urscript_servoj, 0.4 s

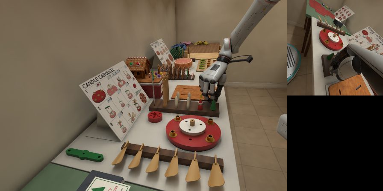R joints 78 34 105 20 75 -157, 281 -425 61, 3 2 -100, 85 53 4, 11, tips 21 49 177, 34 81 179, 9 82 178, -14 57 93, -30 55 85. Torso joints 536. Base. Camera 624 395 485, 3 -91 -41, -100 1 -10
servoj([1.3584, 0.5879, 1.8307, 0.3511, 1.3140, -2.7428])
rq_move(235)
set_thumb([0.021, 0.049, 0.177])
set_index([0.034, 0.081, 0.179])
set_middle([0.009, 0.082, 0.178])
set_ring([-0.014, 0.057, 0.093])
set_little([-0.030, 0.055, 0.085])
set_torso([0.536])
set_base([0.000, 0.000, 0.0000])

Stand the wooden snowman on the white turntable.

servoj([1.3585, 0.5799, 1.8312, 0.3449, 1.3208, -2.7385])
rq_move(255)
set_thumb([0.022, 0.056, 0.175])
set_index([0.033, 0.077, 0.177])
set_middle([0.009, 0.078, 0.176])
set_ring([-0.014, 0.057, 0.086])
set_little([-0.029, 0.057, 0.078])
set_base([0.000, 0.000, -0.0001])
